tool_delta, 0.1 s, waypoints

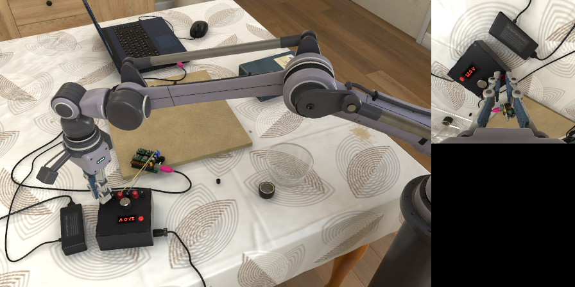R -243 632 519, 0 100 -1, -79 1 61, 10. Camera 715, 0 69 72, 100 1 0

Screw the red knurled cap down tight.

R497506500500501601498
